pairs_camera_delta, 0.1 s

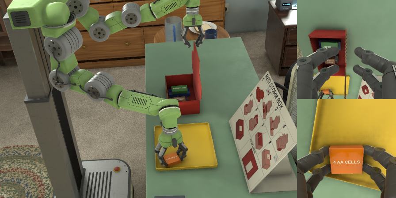R 95 242 1609, 7 80 59, 93 -26 24, 53, tips 18 -35 147, 18 35 147, -18 34 146, -18 -35 146. L 220 -275 1925, 7 90 43, 100 -7 -1, 26, tips 18 21 147, 18 -22 147, -18 -21 146, -18 21 147. Base. Camera 1172, -8 -80 -59

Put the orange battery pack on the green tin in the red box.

R: position x=-1 y=-7 z=-5 rotation rx=-0.2 ry=-0.3 rz=-0.4 grip=-15 thumb thumb_x=+0 thumb_y=+9 thumb_z=-2 index index_x=+0 index_y=-14 index_z=-3 middle middle_x=+0 middle_y=-13 middle_z=-3 ring ring_x=+0 ring_y=+13 ring_z=-2 | L: position x=+0 y=+0 z=+0 grip=-1 thumb thumb_x=+0 thumb_y=+0 thumb_z=+0 index index_x=+0 index_y=+0 index_z=+0 middle middle_x=+0 middle_y=+0 middle_z=+1 ring ring_x=+0 ring_y=+0 ring_z=+0
